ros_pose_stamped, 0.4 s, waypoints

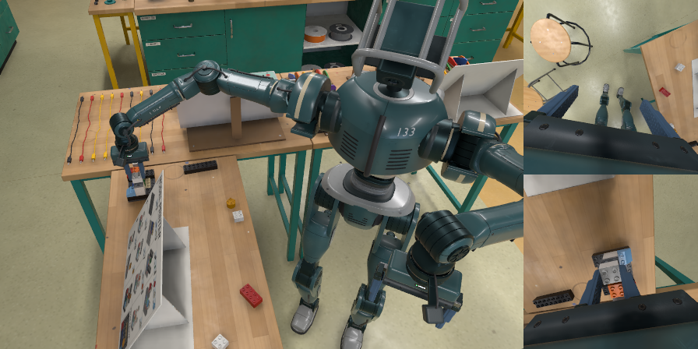R 268 -720 108, 0 1 -100, 62 -79 -1, 31. L 530 160 371, 0 0 -100, 0 -100 0, 110. Base. Camera 969 69 1044, -66 -30 -69, -43 90 1
right_pose: {position: {x: 0.2680, y: -0.7203, z: 0.1076}, orientation: {x: -0.945, y: -0.327, z: -0.001, w: 0.005}}
right_gripper: {position: 0.0306}
left_pose: {position: {x: 0.5298, y: 0.1596, z: 0.3711}, orientation: {x: 1.000, y: 0.000, z: 0.000, w: 0.000}}
left_gripper: {position: 0.1100}
base: {forward: 0.0000, left: 0.0000, turn_left: 0.000}

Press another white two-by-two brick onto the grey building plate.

right_pose: {position: {x: 0.2686, y: -0.7221, z: 0.0978}, orientation: {x: -0.945, y: -0.327, z: 0.001, w: 0.001}}
right_gripper: {position: 0.0000}
left_pose: {position: {x: 0.5297, y: 0.1596, z: 0.3711}, orientation: {x: 1.000, y: 0.000, z: 0.000, w: 0.000}}
base: {forward: 0.0000, left: -0.0001, turn_left: 0.000}
